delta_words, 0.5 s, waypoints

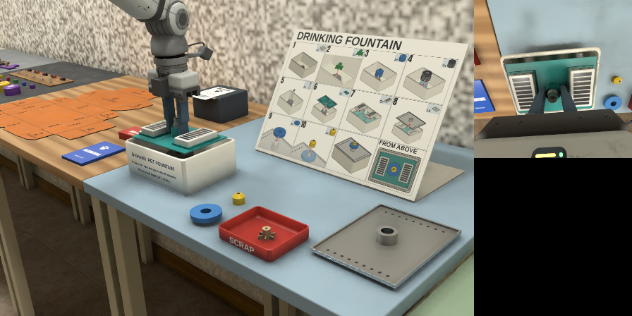R -144 338 1049, -1 100 -1, 72 0 -69, 29. Camera 444, -2 37 93, 100 6 0

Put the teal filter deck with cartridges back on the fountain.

R down 12 close 29
